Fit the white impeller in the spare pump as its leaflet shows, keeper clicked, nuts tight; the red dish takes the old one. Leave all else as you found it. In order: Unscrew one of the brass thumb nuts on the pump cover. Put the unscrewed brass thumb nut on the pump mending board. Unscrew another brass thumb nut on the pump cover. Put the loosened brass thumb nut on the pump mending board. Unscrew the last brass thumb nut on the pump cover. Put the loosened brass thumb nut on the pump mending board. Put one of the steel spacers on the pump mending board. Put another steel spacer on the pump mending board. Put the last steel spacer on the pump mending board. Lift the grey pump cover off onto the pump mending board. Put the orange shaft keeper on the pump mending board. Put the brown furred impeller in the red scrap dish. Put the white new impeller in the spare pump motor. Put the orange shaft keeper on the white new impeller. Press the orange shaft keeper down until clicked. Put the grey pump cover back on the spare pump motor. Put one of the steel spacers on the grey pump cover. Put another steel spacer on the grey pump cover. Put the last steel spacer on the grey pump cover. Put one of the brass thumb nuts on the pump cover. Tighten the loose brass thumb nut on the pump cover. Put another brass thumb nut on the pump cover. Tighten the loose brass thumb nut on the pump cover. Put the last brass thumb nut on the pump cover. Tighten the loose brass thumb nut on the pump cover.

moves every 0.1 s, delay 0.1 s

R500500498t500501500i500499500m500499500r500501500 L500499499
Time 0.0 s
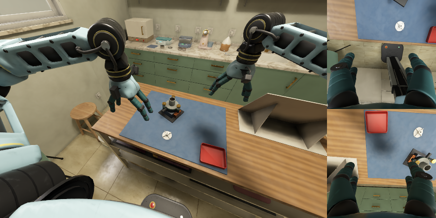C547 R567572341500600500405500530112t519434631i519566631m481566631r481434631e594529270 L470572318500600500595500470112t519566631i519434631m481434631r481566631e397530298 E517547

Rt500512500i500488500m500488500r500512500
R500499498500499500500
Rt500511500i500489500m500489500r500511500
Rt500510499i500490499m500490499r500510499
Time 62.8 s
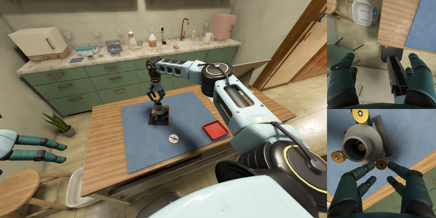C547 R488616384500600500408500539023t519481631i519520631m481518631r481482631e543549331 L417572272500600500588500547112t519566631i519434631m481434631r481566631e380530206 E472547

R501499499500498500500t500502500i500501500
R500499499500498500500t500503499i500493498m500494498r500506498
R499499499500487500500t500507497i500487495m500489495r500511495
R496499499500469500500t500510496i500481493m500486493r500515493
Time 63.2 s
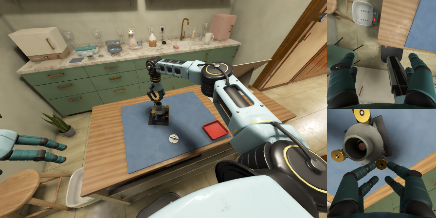C547 R488616384500600500407500537021t519482631i519519631m481513630r481487630e543549331 L417572272500600500588500547112t519566631i519434631m481434631r481566631e380530206 E472547

R493499499500452500500t500510496
R491499498501442500500t500511496i500481493m500492497r500509496
R491499497501439500500t500512496i500480492m500491497r500509496
R492499495501438500500
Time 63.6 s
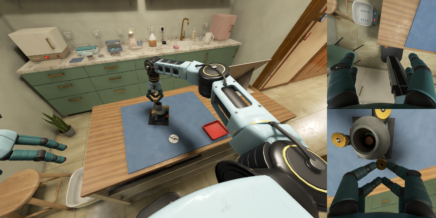C547 R486616384500600500401500485018t519483630i519517631m481506627r481494627e540550330 L417572272500600500588500547112t519566631i519434631m481434631r481566631e380530206 E472547

R493499494500438500500
R494499492500438500500
R496499491500438500500
R497499490500438500500
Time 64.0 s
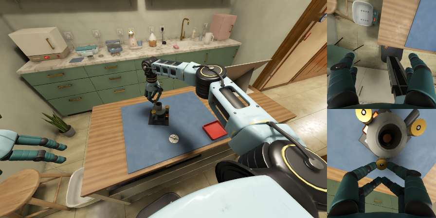C547 R483616382500600500435500424018t519484630i519518631m481506628r481494627e539551330 L417572272500600500588500547112t519566631i519434631m481434631r481566631e380530206 E472547

R499499491500449500500
R501499494500468500500
hold
hold
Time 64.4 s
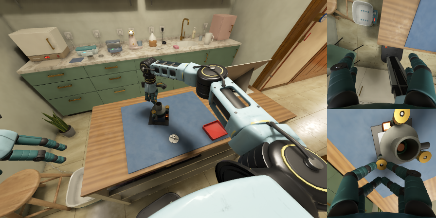C547 R482616380500600500483500401018t519484630i519518631m481506628r481494627e540551330 L417572272500600500588500547112t519566631i519434631m481434631r481566631e380530206 E472547

hold
hold
Rt500508497i500485494m500494497r500507497
R503499500500505500500t500503499i500495498m500498499r500502499
R504499503500522500500t500499500i500501500m500501500r500499500
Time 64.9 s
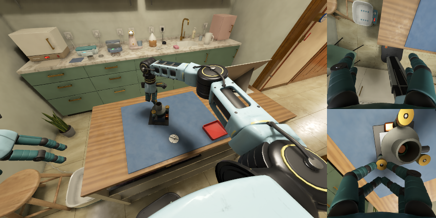C547 R482616380500600499485499401019t519483630i519518631m481506628r481494628e540551330 L417572272500600500588500547112t519566631i519434631m481434631r481566631e380530206 E472547

R505499506500541500500t500497500i500503500m500503500r500497500
R507499508500555500500t500495500i500504500m500505500r500495500
R507499507500561500500i500503500
R508500506500563500500t500498500
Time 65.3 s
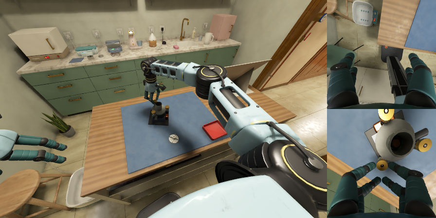C547 R483616382500600499436499423027t519479630i519522631m481510628r481490628e539551330 L417572272500600500588500547112t519566631i519434631m481434631r481566631e380530206 E472547

R509500505500563500500i500500499m500507501r500494501e499497500
R510499503500563500500i500499500m500509502r500492502
R511499502500563500500m500509502r500491502
R511499499500563500500t500499500m500507502r500493502
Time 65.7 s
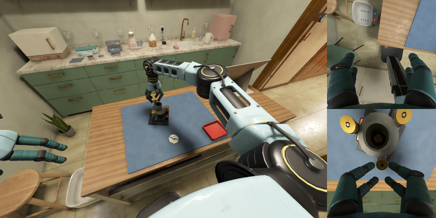C547 R486616384500600500401500485028t519478630i519522631m481518629r481483629e540551330 L417572272500600500588500547112t519566631i519434631m481434631r481566631e380530206 E472547

R511499498500559500500t500499501r500495502
R508499498500542500500m500503501
R505499498500523500500i500501500
hold
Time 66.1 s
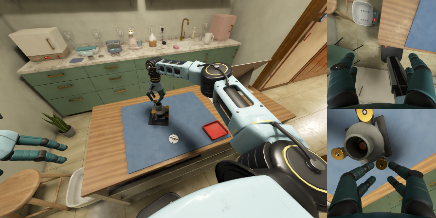C547 R488616384500600500408500538029t519477631i519522631m481522631r481478631e543550331 L417572272500600500588500547112t519566631i519434631m481434631r481566631e379530206 E472547

hold
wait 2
R501500499500499500500t500506500i500495500m500496501r500505500
hold
R500500499500498500500t500506500m500496500r500505500
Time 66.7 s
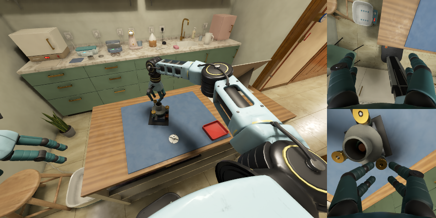C547 R489616384500600500408500540025t519480631i519521631m481521631r481480631e543550331 L417572272500600500588500547112t519566631i519434631m481434631r481566631e379530206 E472547

R500499499500498500500t500501500i500495500m500494500r500505500
R500499499500497500500t500504498i500496498m500495498r500504498
R500499499500494500500t500508496i500489496m500490496r500510496
R497499499500479500500t500513495i500484494m500486494r500514494
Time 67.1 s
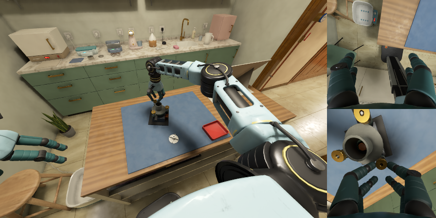C547 R488616384500600500407500537021t519482631i519519631m481515631r481485631e543550331 L417572272500600500588500547112t519566631i519434631m481434631r481566631e379530206 E472547

R494499499500460500500i500483493m500487494r500513494
R492499499500446500500t500512496i500482493m500490496r500510496
R491499497500440500500t500513496i500480492m500493497r500507497
R491499495500438500500m500493497r500507497
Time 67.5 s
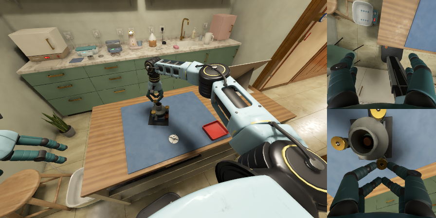C547 R486616384500600499400500494018t519484630i519518631m481506627r481494627e540551330 L417572272500600500588500547112t519566631i519434631m481434631r481566631e380530206 E472547

R492498493500438500500
R493499492500438500500t500512495
R495499490500438500500
R497499489500437500500
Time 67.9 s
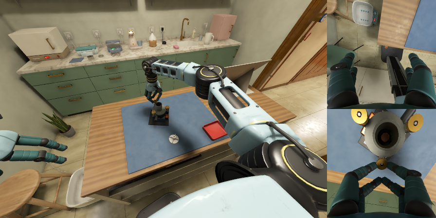C547 R483616383500600500429500430018t518484631i519518631m481506627r481494627e539551330 L417572272500600500588500547112t519566631i519434631m481434631r481566631e380530206 E472547

R498499489500441500500
R500498492500457500500
hold
hold
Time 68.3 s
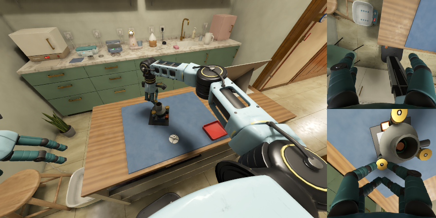C547 R482616380500600500482500402018t518484630i519518631m481506627r481494627e540552330 L417572272500600500588500547112t519566631i519434631m481434631r481566631e380530206 E472547

R503498499
hold
hold
R503494499
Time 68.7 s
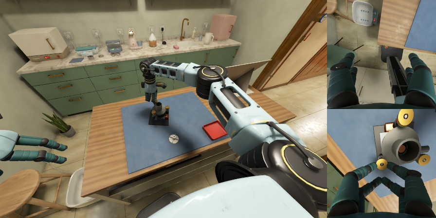C547 R482616380500600500485500401018t518484630i519518631m481506627r481494627e540551330 L417572272500600500588500547112t519566631i519434631m481434631r481566631e380530206 E472547

R503489499
R502486499
R502486499
R501489499
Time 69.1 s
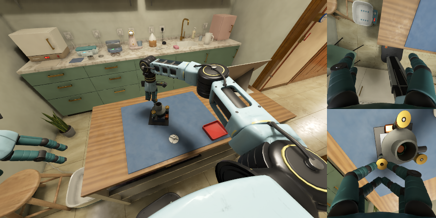C547 R482613380500600500485500401018t518485630i519518631m481506627r481494627e540550330 L417572272500600500588500547112t519566631i519434631m481434631r481566631e380530206 E472547

R501492499
hold
hold
R501498499
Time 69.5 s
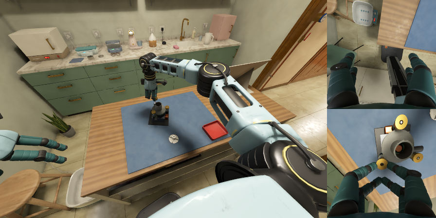C547 R482610380501600500485500401018t518485630i519518631m481506627r481494627e540549330 L417572272500600500588500547112t519566631i519434631m481434631r481566631e380530206 E472547

hold
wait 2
R498498496
R494496492
R487495484
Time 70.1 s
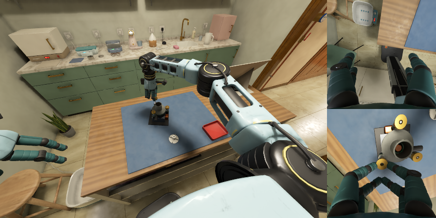C547 R481610379501600500485500401018t518485630i519518631m481506627r481494627e540549330 L417572272500600500588500547112t519566631i519434631m481434631r481566631e380530206 E472547

R479495477t500511496i499479491
R470498468e487495497
R462503460
R457512455
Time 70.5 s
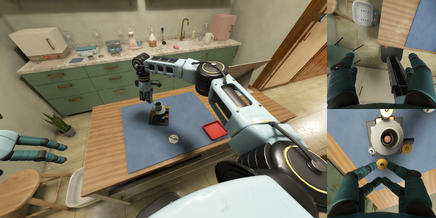C547 R472609371501600500485500401017t518484630i519518631m481506627r481494627e537547330 L417572272500600500588500547112t519566631i519434631m481434631r481566631e379530206 E472547

R455522453
R459535457
R465545462
R476550472
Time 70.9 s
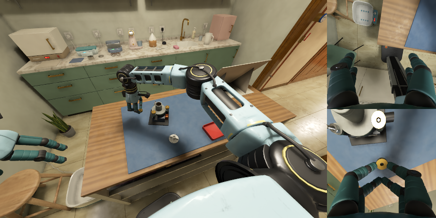C547 R458619356501600500485500401017t518484630i519518631m481506627r481494627e528551328 L417572272500600500588500547112t519566631i519434631m481434631r481566631e380530206 E472547

R485550481
R493543490
R497535495
R500525499
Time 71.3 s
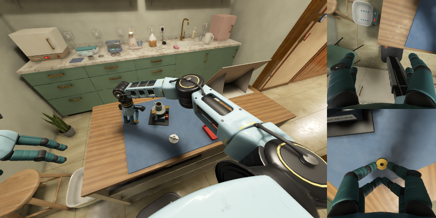C547 R453634352501600500485500401017t518484630i519518631m481506627r481494627e522559325 L417572272500600500588500547112t519566631i519434631m481434631r481566631e380530206 E472547

R501518499
R501511500
R502508499
hold
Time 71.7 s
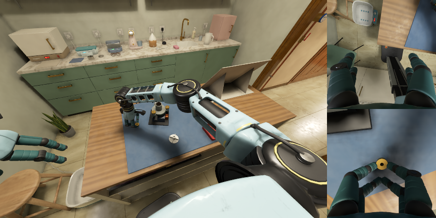C547 R453640351501600500485500401017t518484630i519518631m481506627r481494627e521562324 L417572272500600500588500547112t519566631i519434631m481434631r481566631e380530206 E472547

hold
Ri499479491
Ri499479491
Ri499479491
Ri499479491
Ri499479491
Ri499479491
R502499500i499479491
Ri498479491
Ri498479491
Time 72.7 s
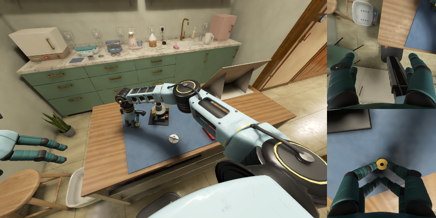C547 R453640352501600500485500401017t518484630i519518631m481506627r481494627e521562325 L417572272500600500588500547112t519566631i519434631m481434631r481566631e380530206 E472547

Rt500510497i498479491
Ri498479491
Ri498479491
Rt501512496i498480491
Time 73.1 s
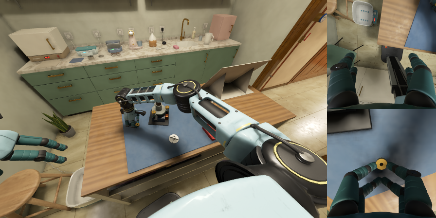C547 R453640352501600500485500401018t518483631i519517630m481506627r481494627e521562325 L417572272500600500588500547112t519566631i519434631m481434631r481566631e380530206 E472547

Rt500506498i499490496m500496498r500504498
R501500499500499501500t500501500i500501500m500499500r500499500
Rt500498500i500503500m500502500r500498500
R501500499500499500500t500496500i500504500m500504500r500496500
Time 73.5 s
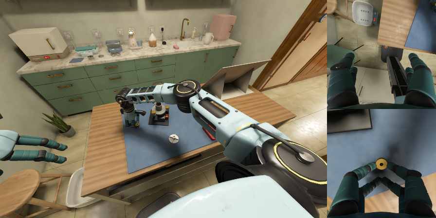C547 R453640352500600500486500401021t519482631i519519631m481507627r481493627e522562325 L417572272500600500588500547112t519566631i519434631m481434631r481566631e380530206 E472547

R502497499t500493500i500506500m500510502r500490502
R502493499500500500500i500506501m500512503r500488503
R502484500500501500500t500497500i500502500m500511503r500488503
R503474500m500508502r500492502
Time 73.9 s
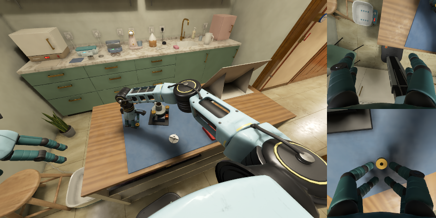C547 R454638352500600500486500401032t519476631i519525631m481517630r481482630e522561325 L417572272500600500588500547112t519566631i519434631m481434631r481566631e380530206 E472547

R509462501500499500500i500499500m500505501r500495501
R517453502500497500500m500504501r500497501
R528447504500495500500
R538445506500493500500
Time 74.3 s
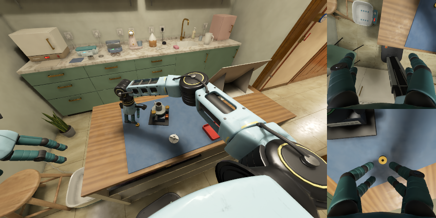C547 R458624353500600500488500401032t519476631i519524631m481523631r481478631e529553328 L417572272500600500588500547112t519566631i519434631m481434631r481566631e380530206 E472547

R545449507499491500500r500499500
R549457507499490500500
R547468507499491500500e542482503
R541478506499493500500
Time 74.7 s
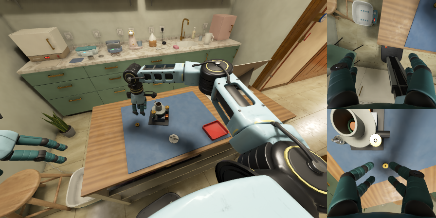C547 R472609355499600501498501400031t519476631i519524631m481523631r481477631e545546331 L417572272500600500588500547112t519566631i519434631m481434631r481566631e379531206 E472547

R532488504499495499500
R521497502
R511502501
R504504500
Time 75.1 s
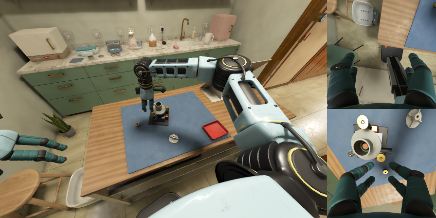C547 R480607356499600500503500400031t519476631i519524631m481523631r481477631e552544330 L417572272500600500588500547112t519566631i519434631m481434631r481566631e379530206 E472547

hold
R501502499
hold
hold
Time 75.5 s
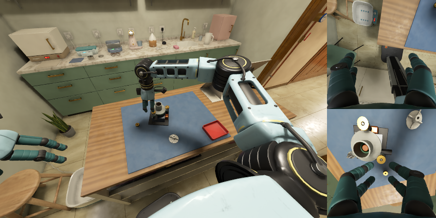C547 R481608356500600500503500400031t519476631i519524631m481523631r481477631e553544330 L417572272500600500588500547112t519566631i519434631m481434631r481566631e380530206 E472547

hold
R501505500
R501512500501500500500
R501520500
R502525500
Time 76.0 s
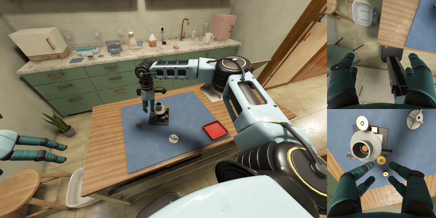C547 R481610357500600500503500400031t519476631i519524631m481523631r481477631e552545331 L417572272500600500588500547112t519566631i519434631m481434631r481566631e380530206 E472547

R501521499
R501514499
R500507499
hold
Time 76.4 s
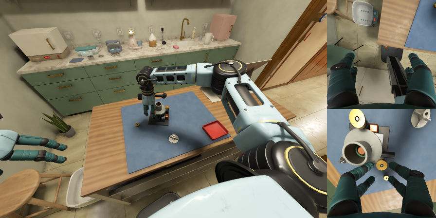C547 R481617357500600500503500400031t519476631i519524631m481523631r481477631e552548331 L417572272500600500588500547112t519566631i519434631m481434631r481566631e380530206 E472547

hold
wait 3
R501499499500499500500t500506500i500495500m500495500r500504500
hold
R501499498500498500500t500506500i500495500r500504500
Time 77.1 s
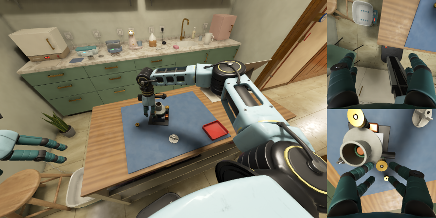C547 R481617357500600500503500400027t519479631i519522631m481522631r481478631e552548331 L417572272500600500588500547112t519566631i519434631m481434631r481566631e380530206 E472547

R500499498500498500500t500505500i500495500m500495500r500504500
R500500498500498500500t500501500i500500499m500495500r500504500
R500500499500498500500i500501500r500504500
R501500499500498500500t500505498i500495498m500497499r500503499
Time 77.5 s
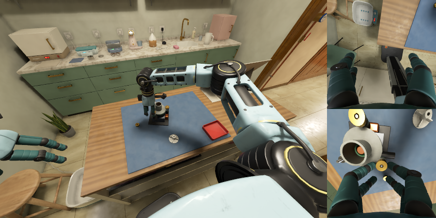C547 R480617356500600500506500400022t519481632i519520631m481516631r481483631e552548331 L417572272500600500588500547112t519566631i519434631m481434631r481566631e379530206 E472547

R501499498500494500500t500512496i500485495m500489495r500511496
R502499495500478500500t500517493i500476490m500481490r500519491
R503499492500459500500t500517492i500475489m500480490r500520490
R505499490500444500500t500517493i500475489m500486493r500514493
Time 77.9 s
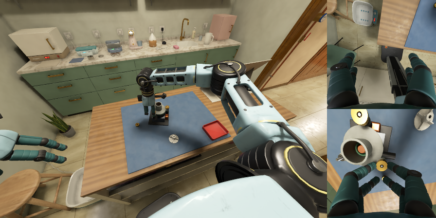C547 R481617356500600500520500402018t519484631i519518631m481505626r481493627e552548331 L417572272500600500588500547112t519566631i519434631m481434631r481566631e380530206 E472547

R506499490500438500500m500489495
R508499491500436500500
R509499492500435500500
R511499494500435500500e509499499
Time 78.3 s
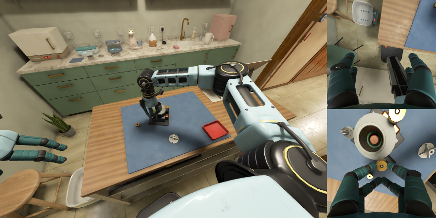C547 R482617353500600500579500438018t519484631i519518631m481505627r481494627e555549331 L417572272500600500588500547112t519566631i519434631m481434631r481566631e380530206 E472547

R512499496500435500500e509498499
R512499498500436500500
R511499500500439500500
R509499500500457500500
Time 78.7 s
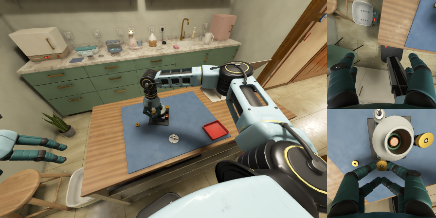C547 R486617352500600500600500508018t519484631i519517631m481505627r481494627e559549330 L417572272500600500588500547112t519566631i519434631m481434631r481566631e380530206 E472547

R506499500500476500500
hold
hold
hold
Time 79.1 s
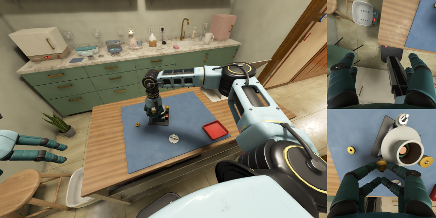C547 R487617352500600500593500538018t519484631i519517631m481505627r481494627e560549330 L417572272500600500588500547112t519566631i519434631m481434631r481566631e380530206 E472547

hold
R501499499500502501500t500509497i500487495m500494497r500506497
R500499499500506501500t500501500i500501500m500499500r500499500
R498499498500523500500t500498500i500502500m500502500r500498500
R494499498500543500500t500496500i500504500m500504500r500496500
